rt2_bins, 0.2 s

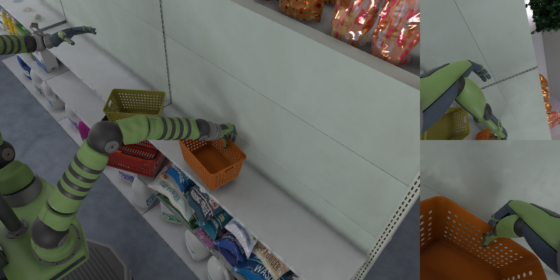R 818 -316 500, 22 -1 -97, 97 -4 22, 0, tips 15 30 147, 23 45 143, 6 44 144. L 591 376 808, 39 -91 11, -92 -38 10, 118, tips 15 27 141, 23 -110 144, 6 -110 144. Camera 28 -1091 1658, 46 52 -72, 74 -67 -1

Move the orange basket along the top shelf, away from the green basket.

0 129 97 124 128 128 130 255 128 128 128 128 128 128 128 128 128 128 128 128 128 128 128 0 128 128 128 128 128 128 128 128 128
